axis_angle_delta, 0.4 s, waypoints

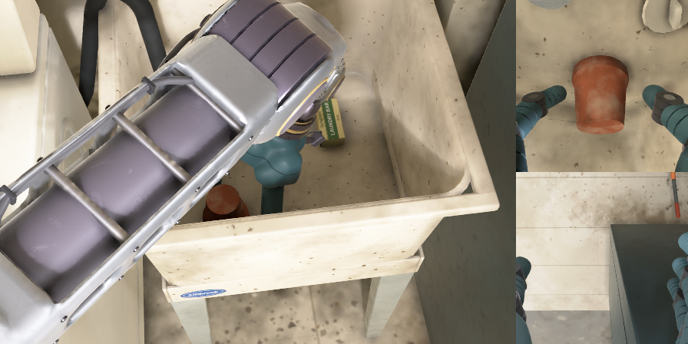R 651 45 265, 0 0 -100, 0 100 0, 202, tips 0 -119 232, 37 116 235, 0 116 235, -37 116 235. L 315 733 53, -44 -17 -88, 34 -94 1, 110, tips 0 74 232, 37 -164 207, 0 -64 234, -37 -164 207. Camera 332 169 1198, 3 48 -88, 99 -12 -3

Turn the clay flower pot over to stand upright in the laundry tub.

right position: 0.0 0.0 0.0; rotation: 0.63 -0.77 0.05 0.1
left position: -0.1 0.0 -0.1; rotation: 0.73 -0.68 -0.11 0.3; gripper: 10.3; thumb: 0.0 -0.6 0.0; index: 0.0 0.0 -0.1; middle: 0.0 0.1 0.0; ring: 0.0 0.0 -0.1
